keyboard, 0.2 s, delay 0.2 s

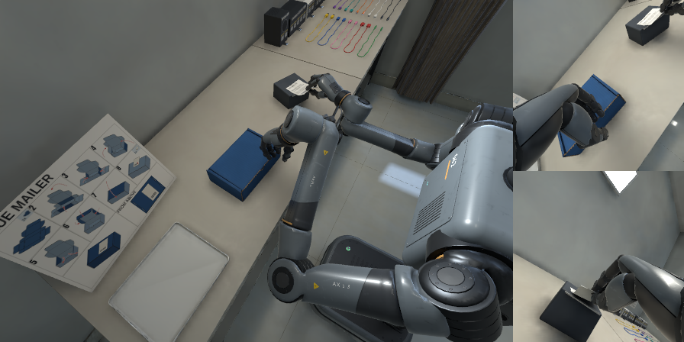R 189 650 811, -47 62 64, -36 -79 50, 0, tips 16 40 123, 24 50 125, 6 54 124, -13 50 120. L 53 635 476, 9 99 -11, 65 -14 -75, 20, tips 17 -29 123, 25 -66 125, 6 -65 125, -14 -66 121. Base. Camera 1565, -3 84 55, 100 4 0

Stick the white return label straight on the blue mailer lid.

R> a13 r18 s30 q2
